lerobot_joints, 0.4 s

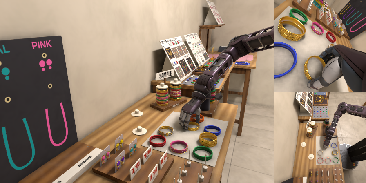R joints 66 54 -106 102 64 -23 3, 444 -143 14, 0 0 -100, 58 82 0, 63, tips 13 1 105, 18 77 105, 3 76 105, -10 75 102, -23 76 91. Torso joints 675. Base. Camera 388 688 454, 33 -89 -32, -94 -34 -4
{"j1.pos": 66.2, "j2.pos": 54.1, "j3.pos": -105.6, "j4.pos": 101.7, "j5.pos": 64.4, "j6.pos": -22.8, "j7.pos": 2.7, "grip.pos": 78, "thumb_x.pos": 13.0, "thumb_y.pos": 0.9, "thumb_z.pos": 104.5, "index_x.pos": 17.8, "index_y.pos": 77.2, "index_z.pos": 105.4, "middle_x.pos": 3.4, "middle_y.pos": 76.0, "middle_z.pos": 105.3, "ring_x.pos": -10.2, "ring_y.pos": 75.2, "ring_z.pos": 101.9, "little_x.pos": -23.0, "little_y.pos": 76.0, "little_z.pos": 91.4, "t1.pos": 674.6, "forward.pos": 0.0, "left.pos": 0.0, "turn_left.pos": 0.0}

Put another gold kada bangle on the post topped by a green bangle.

{"j1.pos": 66.8, "j2.pos": 54.8, "j3.pos": -105.5, "j4.pos": 102.6, "j5.pos": 64.8, "j6.pos": -23.4, "j7.pos": 2.6, "grip.pos": 58, "thumb_x.pos": 12.9, "thumb_y.pos": 14.6, "thumb_z.pos": 104.6, "index_x.pos": 16.9, "index_y.pos": 69.7, "index_z.pos": 105.4, "middle_x.pos": 3.4, "middle_y.pos": 71.6, "middle_z.pos": 105.3, "ring_x.pos": -10.1, "ring_y.pos": 70.6, "ring_z.pos": 101.9, "little_x.pos": -22.9, "little_y.pos": 72.5, "little_z.pos": 91.9, "t1.pos": 674.6, "forward.pos": 0.0, "left.pos": 0.2, "turn_left.pos": 0.0}
